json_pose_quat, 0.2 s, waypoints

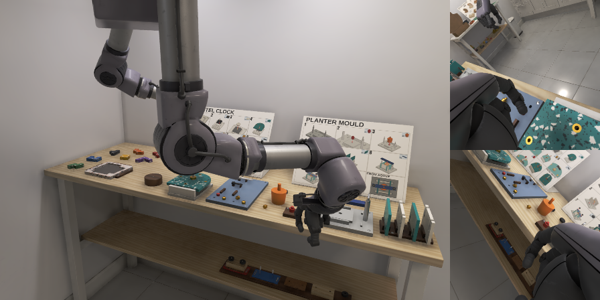R 358 -156 85, -1 2 -100, 30 95 2, 20, tips 15 22 108, 23 71 110, 5 43 74, -11 40 66, -27 38 59. L 234 376 95, -3 1 -100, -29 96 2, 36, tips 15 -10 117, 24 -79 113, 5 -43 75, -11 -40 66, -27 -38 60. Base. Camera -83 -730 511, 34 89 -28, 94 -35 2
{"right": {"position": [0.358, -0.156, 0.085], "rotation": [0.006, -0.151, -0.989, -0.009], "gripper": 0.020, "thumb": [0.015, 0.022, 0.108], "index": [0.023, 0.071, 0.110], "middle": [0.005, 0.043, 0.074], "ring": [-0.011, 0.040, 0.066], "little": [-0.027, 0.038, 0.059]}, "left": {"position": [0.234, 0.376, 0.095], "rotation": [0.013, 0.149, -0.989, -0.006], "gripper": 0.036, "thumb": [0.015, -0.010, 0.117], "index": [0.024, -0.079, 0.113], "middle": [0.005, -0.043, 0.075], "ring": [-0.011, -0.040, 0.066], "little": [-0.027, -0.038, 0.060]}, "base": [0.000, 0.000, 0.000]}

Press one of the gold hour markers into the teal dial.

{"right": {"middle": [0.005, 0.044, 0.073]}, "left": {"position": [0.243, 0.359, 0.091], "rotation": [0.021, 0.114, -0.993, -0.006], "gripper": 0.023, "thumb": [0.015, -0.020, 0.108], "index": [0.023, -0.069, 0.110]}}
